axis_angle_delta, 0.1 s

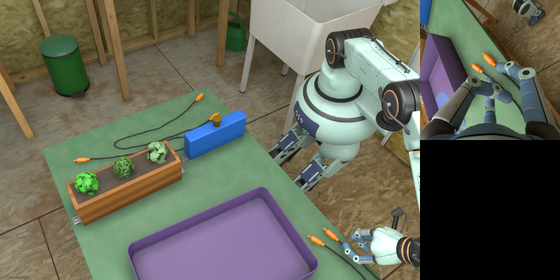R 241 470 853, 21 -64 -74, -25 70 -67, 31, tips 0 29 102, 18 11 147, -18 10 146. Base. Camera 788 649 1723, -30 -57 -77, -91 42 4

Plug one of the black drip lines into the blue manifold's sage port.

position: 0.1 -0.3 -0.4; thumb: 0.0 0.0 -0.1; index: 0.0 -0.1 0.0; middle: 0.0 0.0 0.0
base: 0.0 0.0 0.0
